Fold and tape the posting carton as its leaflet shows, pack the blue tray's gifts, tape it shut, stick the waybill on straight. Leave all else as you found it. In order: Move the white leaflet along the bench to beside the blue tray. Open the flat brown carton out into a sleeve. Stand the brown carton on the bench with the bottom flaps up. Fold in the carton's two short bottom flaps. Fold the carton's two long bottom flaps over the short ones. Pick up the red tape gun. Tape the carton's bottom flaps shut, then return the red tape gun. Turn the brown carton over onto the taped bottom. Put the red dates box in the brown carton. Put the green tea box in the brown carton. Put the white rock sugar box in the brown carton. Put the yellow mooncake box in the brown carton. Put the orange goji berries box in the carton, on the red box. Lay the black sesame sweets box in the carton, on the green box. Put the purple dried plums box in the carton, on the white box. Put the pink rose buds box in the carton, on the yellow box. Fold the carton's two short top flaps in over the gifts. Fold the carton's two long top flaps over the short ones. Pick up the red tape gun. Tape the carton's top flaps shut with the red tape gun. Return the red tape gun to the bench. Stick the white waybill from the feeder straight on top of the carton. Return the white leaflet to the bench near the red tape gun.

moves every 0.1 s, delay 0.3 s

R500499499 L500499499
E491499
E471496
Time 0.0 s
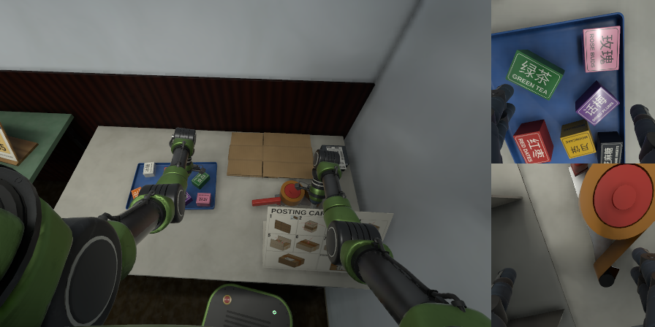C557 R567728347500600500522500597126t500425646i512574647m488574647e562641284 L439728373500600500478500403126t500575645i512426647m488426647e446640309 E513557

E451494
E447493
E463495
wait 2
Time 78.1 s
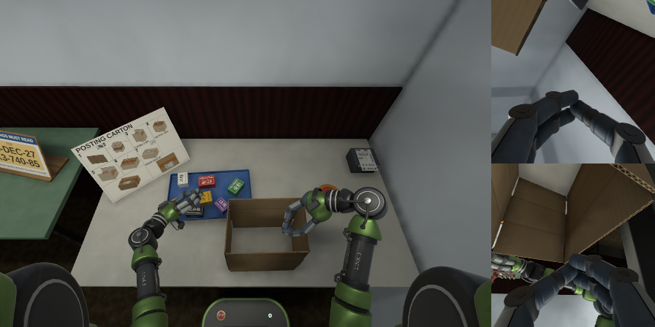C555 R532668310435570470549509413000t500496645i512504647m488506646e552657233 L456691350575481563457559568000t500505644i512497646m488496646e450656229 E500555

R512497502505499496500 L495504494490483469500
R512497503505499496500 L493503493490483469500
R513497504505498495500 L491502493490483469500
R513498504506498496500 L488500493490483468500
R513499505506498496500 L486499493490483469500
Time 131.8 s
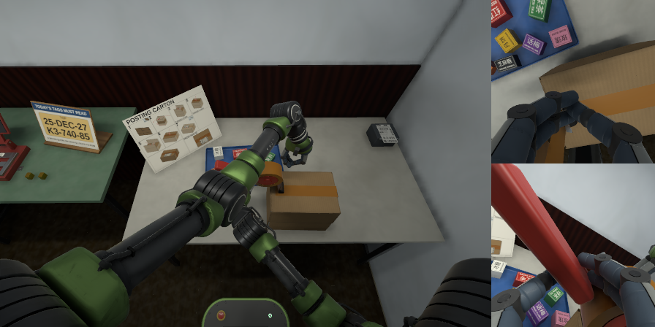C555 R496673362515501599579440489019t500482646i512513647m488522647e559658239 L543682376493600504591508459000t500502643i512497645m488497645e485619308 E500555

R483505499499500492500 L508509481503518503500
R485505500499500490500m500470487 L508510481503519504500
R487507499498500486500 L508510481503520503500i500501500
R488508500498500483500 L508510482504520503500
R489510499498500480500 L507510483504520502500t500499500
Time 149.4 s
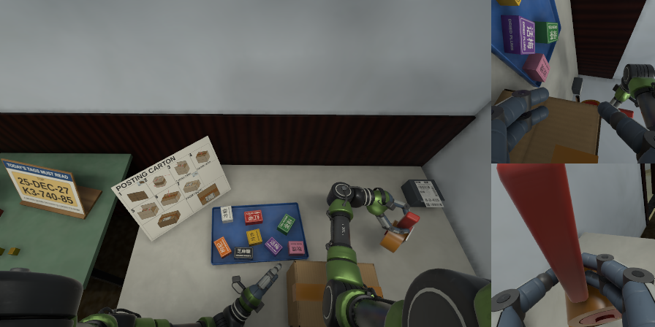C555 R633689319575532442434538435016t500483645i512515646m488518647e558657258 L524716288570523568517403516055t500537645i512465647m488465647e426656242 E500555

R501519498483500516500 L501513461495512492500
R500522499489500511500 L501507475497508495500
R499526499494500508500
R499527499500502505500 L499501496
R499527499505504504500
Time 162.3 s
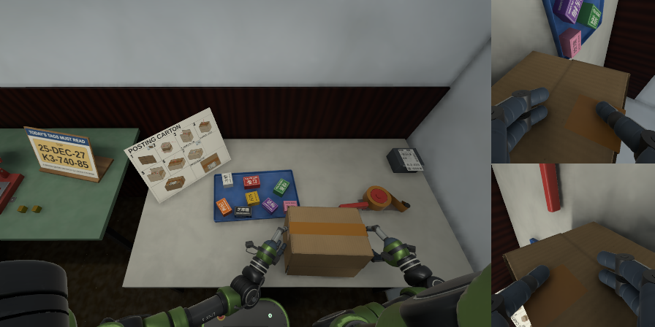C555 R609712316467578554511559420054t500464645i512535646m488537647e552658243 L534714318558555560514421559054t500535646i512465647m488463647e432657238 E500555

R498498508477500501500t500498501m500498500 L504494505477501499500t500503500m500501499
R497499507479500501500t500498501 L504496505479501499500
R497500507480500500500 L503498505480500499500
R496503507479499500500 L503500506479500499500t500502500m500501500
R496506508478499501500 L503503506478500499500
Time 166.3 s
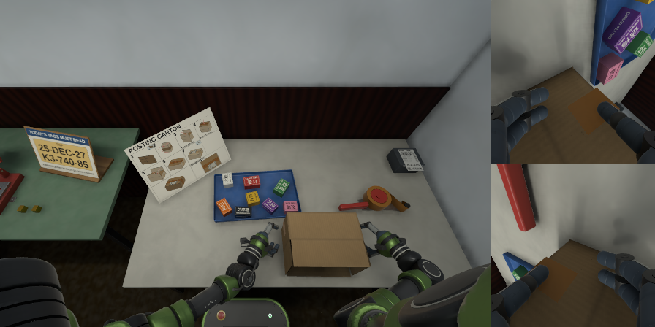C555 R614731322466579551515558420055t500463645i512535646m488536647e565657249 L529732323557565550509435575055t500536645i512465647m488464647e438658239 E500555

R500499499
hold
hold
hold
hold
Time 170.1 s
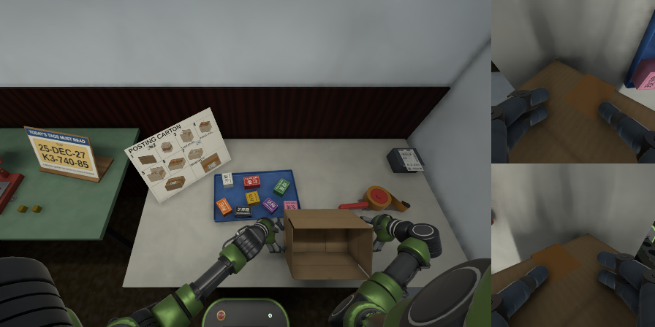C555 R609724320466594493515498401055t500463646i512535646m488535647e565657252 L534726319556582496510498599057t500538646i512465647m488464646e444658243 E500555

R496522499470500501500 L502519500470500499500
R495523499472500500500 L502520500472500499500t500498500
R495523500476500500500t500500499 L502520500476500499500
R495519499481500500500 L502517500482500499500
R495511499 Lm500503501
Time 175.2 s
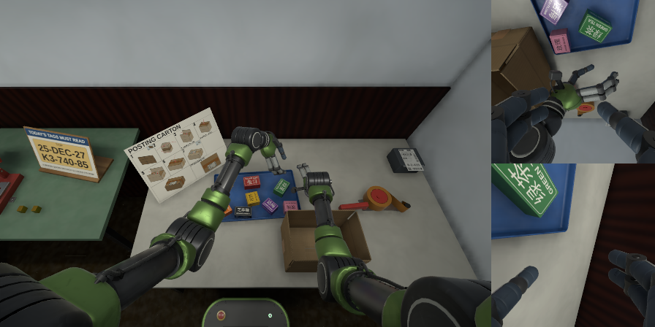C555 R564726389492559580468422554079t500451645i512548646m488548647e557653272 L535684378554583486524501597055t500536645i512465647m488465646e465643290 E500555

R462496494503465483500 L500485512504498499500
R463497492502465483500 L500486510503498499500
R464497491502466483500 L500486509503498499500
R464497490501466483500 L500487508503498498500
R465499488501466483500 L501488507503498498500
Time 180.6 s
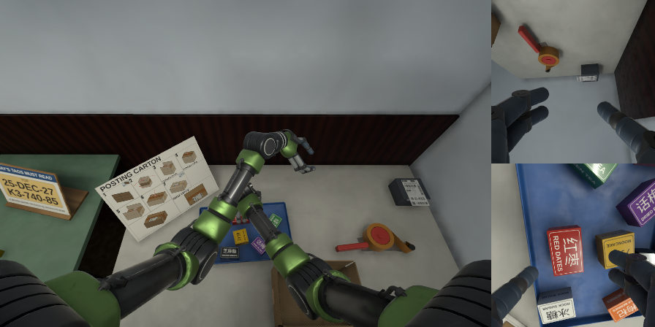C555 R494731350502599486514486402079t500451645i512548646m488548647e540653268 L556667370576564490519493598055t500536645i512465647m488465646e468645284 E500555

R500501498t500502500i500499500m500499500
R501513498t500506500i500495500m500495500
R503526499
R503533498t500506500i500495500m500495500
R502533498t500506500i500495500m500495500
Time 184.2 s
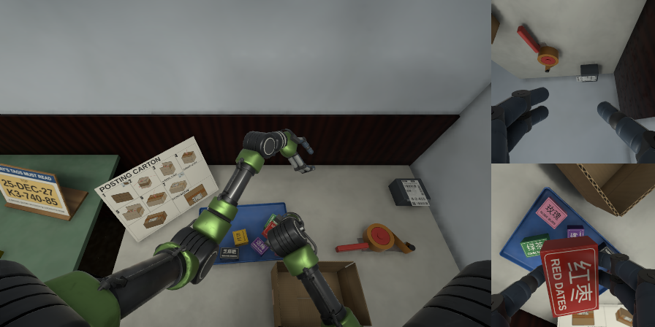C555 R529696308482598510430494429048t500465645i512530646m488530646e571653217 L556667370576564490519493598055t500536645i512465647m488465646e468645284 E500555

R530505444493531501500
R525517452494524501500
R519526464496517500500
R512537477498510500500
R507546486499505500500
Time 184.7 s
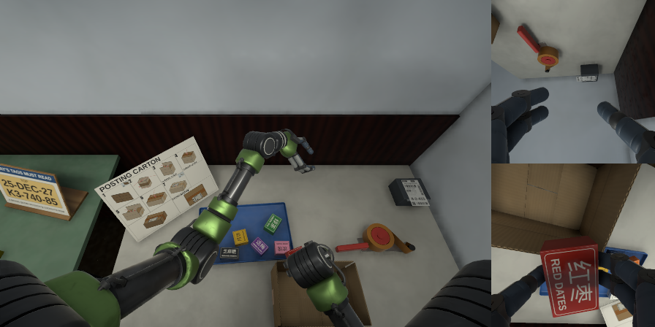C555 R543693285483598510405487471048t500465645i512530646m488530646e582643201 L556667371576564490519493598055t500536645i512465647m488465646e468645285 E500555

R502554493499502500500
R500559496
R499559498
R500557499
R500551499
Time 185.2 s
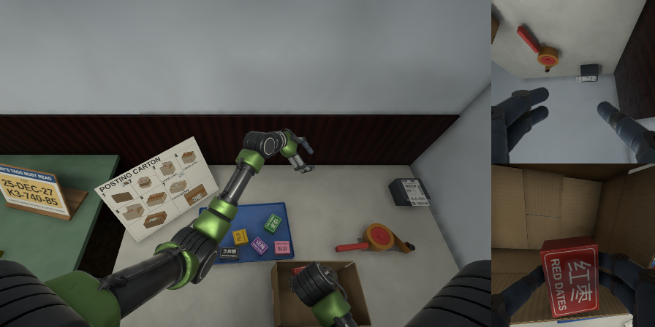C555 R547715279484598509403486480048t500465645i512530646m488530646e583641198 L556667371576564490519493598055t500536645i512465647m488465646e468645285 E500555

R500546499
R499539499
R499534499
R499527499
R499521499
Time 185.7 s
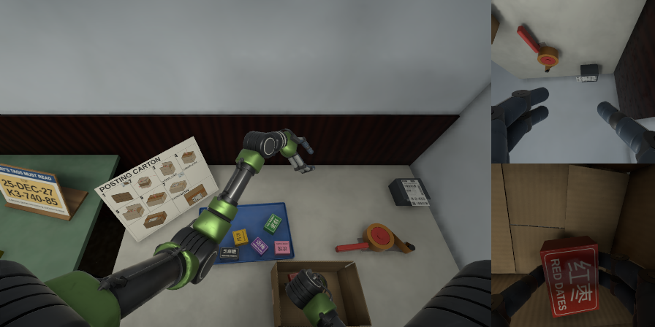C555 R547738279484598509403486480048t500465645i512530646m488530646e580645203 L556667371576564490519493598055t500536645i512465647m488465646e468645285 E500555

R499512499
hold
hold
hold
R499501499t500505499i500496499m500496499 Lt500509500i500492500m500491500
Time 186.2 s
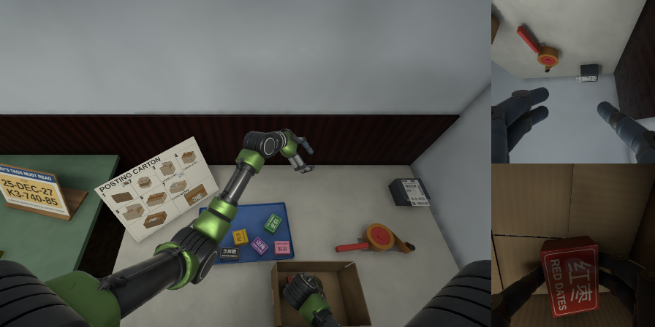C555 R547747279484598509403486480048t500465645i512530646m488530646e578647206 L556667371576564490519493598055t500536645i512465647m488465646e468645285 E500555

Rt500501500i500499500m500499500 Lt500512500i500488500m500488500
Rt500499500i500502500m500502500 Li500490500
R500499499t500497500i500503500m500503500
R500498499t500496500i500504500m500504500
R500495499t500492500i500510500m500510500
R499485499t500495500
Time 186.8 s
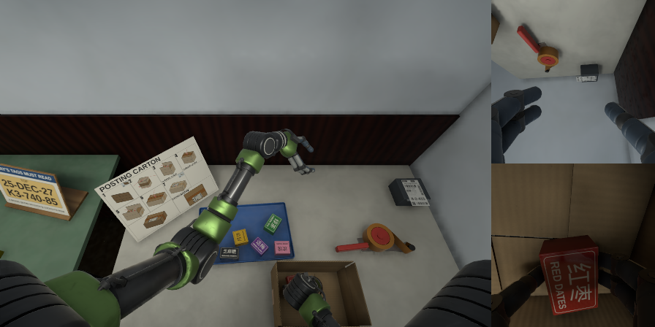C555 R547747279484598509403486480051t500463645i512531646m488531647e578647206 L556667371576564490519493598076t500547646i512454647m488454646e468645285 E500555

R499473499
R499464499
R499459499
R499453499
R499448499
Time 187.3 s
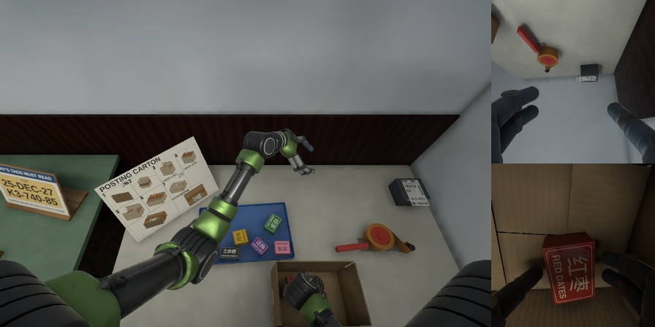C555 R547741279484598509403486480067t500457645i512541646m488541647e580645203 L556667371576564490519493598078t500548645i512454647m488453646e468645285 E500555

R499442499
R499439499
R502440496499501499500
R505446493498501498500 L498500499499500500500
R510457486496501497500 L496503498495497499500
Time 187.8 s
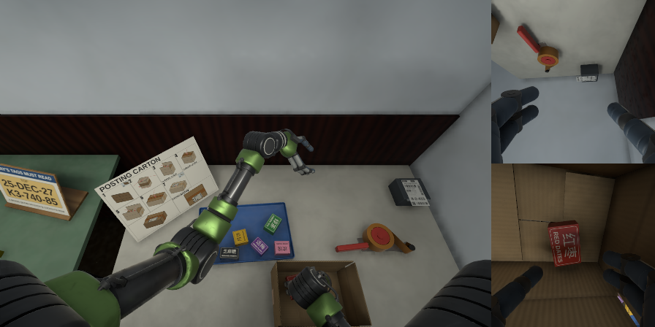C555 R547718279484598509403486480067t500457645i512541646m488541647e583641198 L556667371576564490519493598078t500548645i512454647m488453646e468645285 E500555

R516468479494501496500 L494507497489494498500
R524478466489501494500 L491513496481490497500
R529484455485501493500 L490517494475486495500
R528489450483501493500 L490520493472483494500
R522493451483500495500 L492520492471481493500
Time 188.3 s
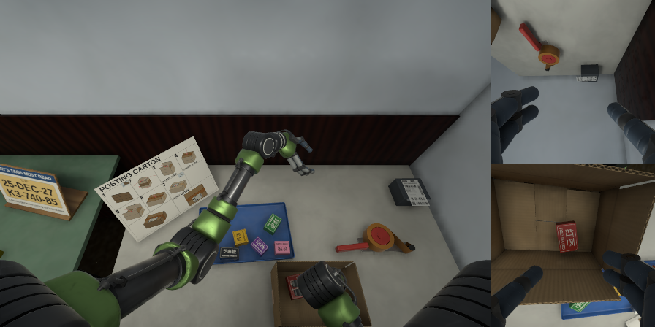C555 R552698273488599504402488482068t500457645i512541646m488541647e584637192 L555669370577562488515501599078t500548645i512454647m488453646e467645285 E500555

R516497455484499496500 L493520492471479493500
R512500460485498497500 L494519493471478493500
R510503464487497498500 L495519493472477493500
R508506467488497499500 L496519494472477493500
R507508470489497499500 L496519494473476493500
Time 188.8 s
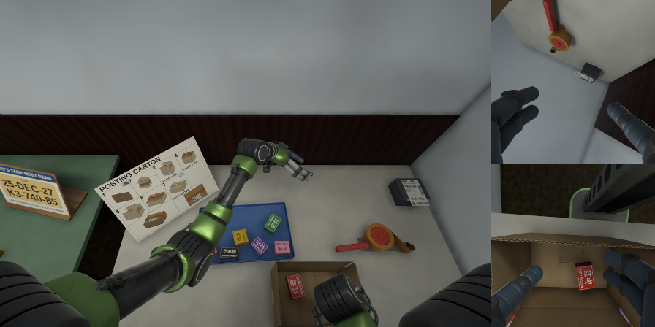C555 R563694252496598479402492484068t500457645i512541646m488541647e582629182 L552677368587548487490543590078t500548645i512454647m488453646e465647282 E500555

R506510472489497499500 L496518494474475493500
R505512474490497499500 L495519494475475493500
R505513476491497499500 L494519494475474492500
R506514477492498498500 L493520494475474493500
R507515478493498498500 L493520494475474493500
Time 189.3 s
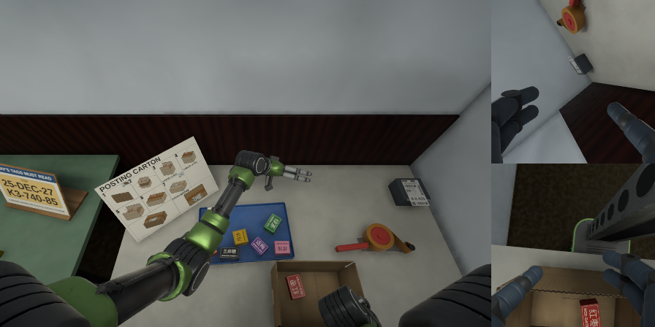C555 R567697238499592462402491481068t500457645i512541646m488541647e584625178 L550686366594535503469577555078t500548645i512454647m488453646e462650277 E500555

R508516478494498498500 L492520493476474493500
R509516479494498498500 L490521493476473493500
R510516479495499497500 L489521491476473494500
R510516480495499496500 L488521491476473494500
R511516480496500496500e531497516 L488521489476473495500
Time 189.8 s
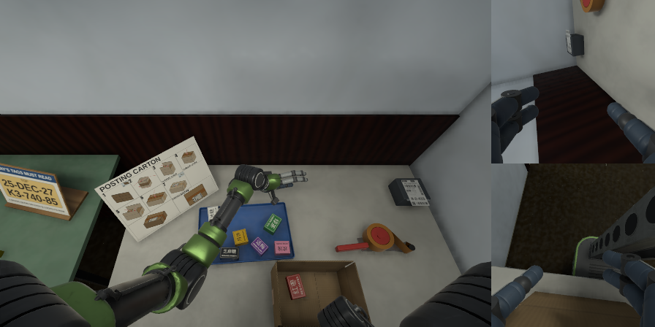C555 R570704228503587451403491479068t500457645i512541646m488541647e589623179 L547695364591531529466594508078t500548645i512454647m488453646e460653271 E500555

R512516482497500496500e548498533 L488521489476473495500
R509512486e566497556 L490518490479477495500
R506506492499500498500e567499569 L491515491482481496500
R503501496e543499551 L493512492485484497500
R500499498499500499500 L493510493488487498500
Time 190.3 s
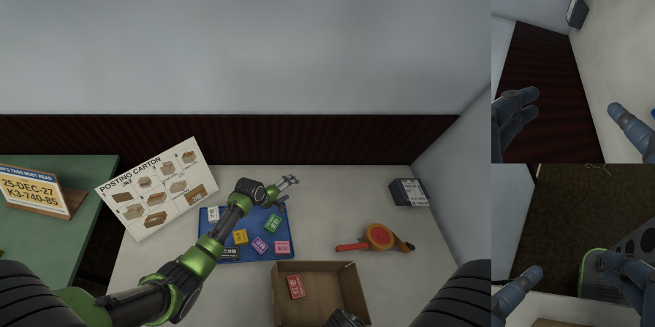C555 R575711220507584446402495479068t500457645i512541646m488541647e599622186 L543704361578538550479591465078t500548645i512454647m488453646e458654266 E500555

hold
L496500497498497499500
R498500497
L500499499
hold
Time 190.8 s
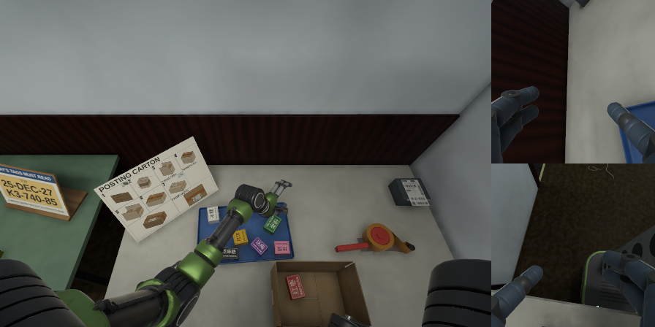C555 R577712218509583445402496478068t500457645i512541646m488541647e616622204 L539710357566547558494581442078t500548645i512454647m488453646e456655263 E500555

L499502501498497499500
R498499500500500501500 L497504501493490498500
R496499499e503499504 L494508501488482496500
R495500499500499502500e505499508 L492511500483476495500
R495501500500499503500e515499526 L491515498479472494500
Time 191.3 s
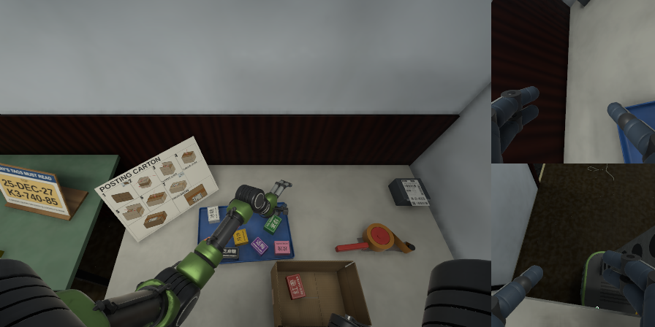C555 R577712218509583445402496478068t500457645i512541646m488541647e617622204 L539710357565547560496580441078t500548645i512454647m488453646e457655263 E500555

R495501500500499504500e527499554 L491517496478470495500
R495501500500499503500e532499579 L491519492477469495500
R496500500500499503500e526500590 L490519490477469495500
R495499499499499503500e516499585 L490519486476470496500
R495499498e507499572 L490519483476470496500
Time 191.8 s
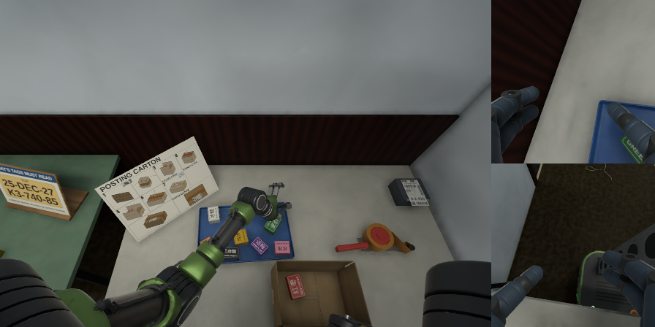C555 R575713218506584446403492477068t500457645i512541646m488541647e625622221 L536717357544561566529560425078t500548645i512454647m488453646e458655264 E500555

R494499497499499502500e500499562 L492518479475470497500
R495500497500499503500e496499558 L493517475475470497500
R495500497e494499552 L495515475477473498500
R497500498500500502500e493499541 L496512478480477498500
R497499498500500502500e494499527 L498508484486484499500
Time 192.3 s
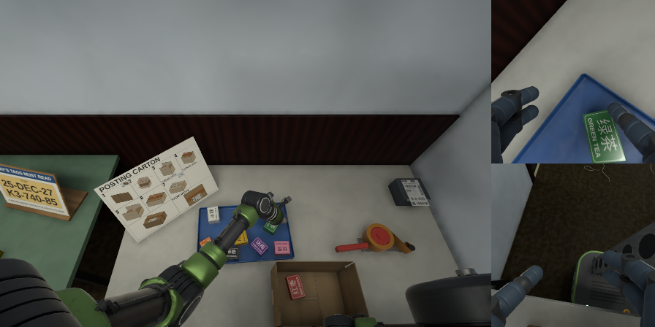C555 R573713218504584445404489476068t500457645i512541646m488541647e628622248 L531725351521580556564532430078t500548645i512454647m488453646e459655264 E500555

L498504490492491499500
hold
hold
hold
hold
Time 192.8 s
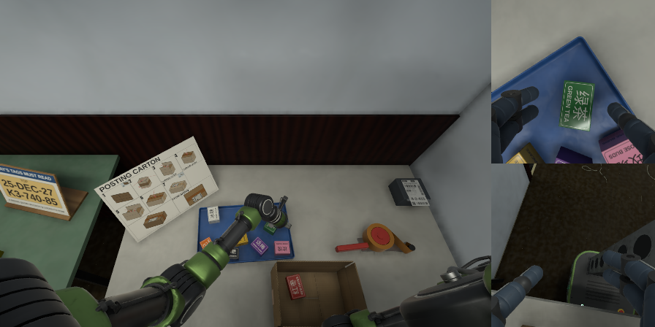C555 R572713218502584445404486475068t500457645i512541646m488541647e626622264 L530731342508593536584514448078t500548645i512454647m488453646e460654264 E500555

R500500499
hold
L499500500
hold
hold
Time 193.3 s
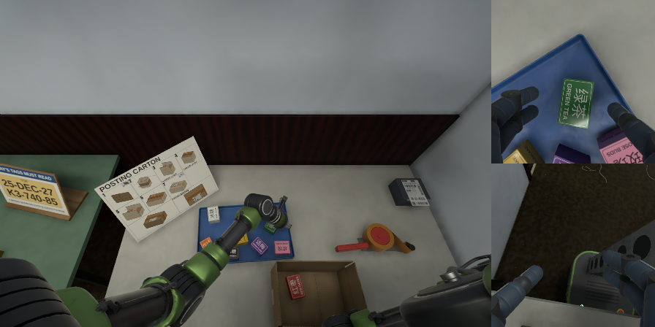C555 R572713218502584445404485475068t500457645i512541646m488541647e626622265 L530731342508593536585513448078t500548645i512454647m488453646e460654265 E500555

hold
L498513498t500495500i500505500m500505500
L497527496
L497535495t500495500i500505500m500505500
L497533496t500495500i500505500m500505500
L498529497t500495500i500505500m500505500
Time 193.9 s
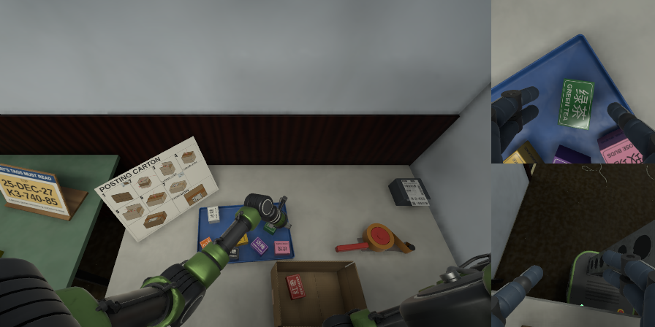C555 R572713218502584445404485475068t500457645i512541646m488541647e626622265 L529734342508593536584513448074t500546646i512456647m488455646e460654265 E500555

L499524499t500495500i500505500m500505500
L499516499t500495500i500505500m500505500
Lt500495500i500505500m500505500
Lt500495500i500505500m500505500
Lt500495500i500505500m500505500
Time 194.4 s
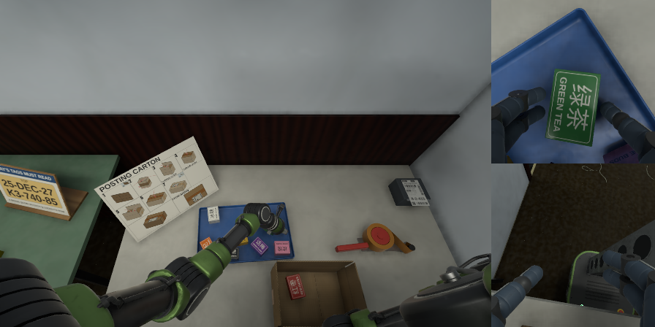C555 R572713218502584445404485475068t500457645i512541646m488541647e626622265 L529748341508593536584513448059t500539646i512463647m488462646e464652270 E500555

Lt500495500i500505500m500505500
Lt500499500i500505500m500505500
Lt500498500i500502500m500501500
Lt500494498i500504499m500503499
Lt500489498i500506499m500506499
L499497499t500489497i500507498
L499484499i500508498m500508499
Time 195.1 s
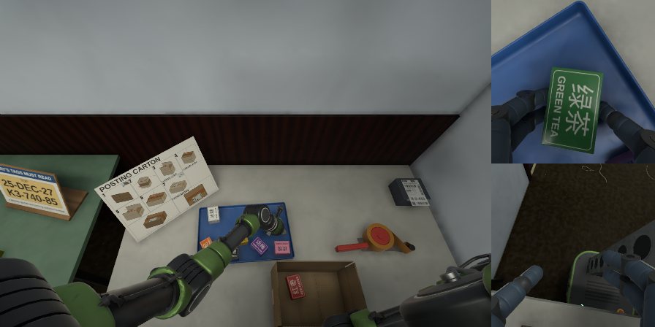C555 R572713218502584445404485475068t500457645i512541646m488541647e626622265 L529749341508593536584513448047t500532645i512469647m488469646e464652270 E500555

L499471499t500490498i500509498
L499461499
L499460499
L499472499
L499486499
hold
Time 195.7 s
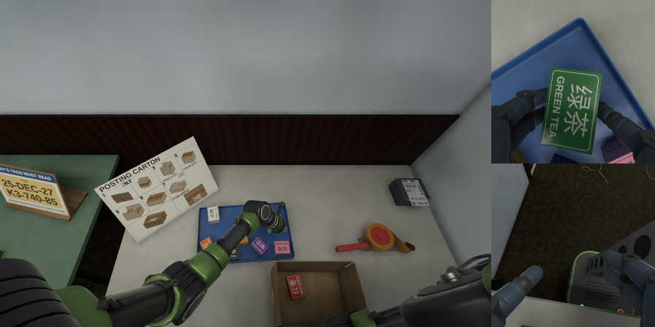C555 R572713218502584445404485475068t500457645i512541646m488541647e626622265 L529738341508593536584513448046t500531645i512469647m488469647e461654266 E500555

hold
hold
R499499498500500500500 L506485497500497502500
R499498497499500500500 L512469494500493504500
R499498496 L519450490501488505500
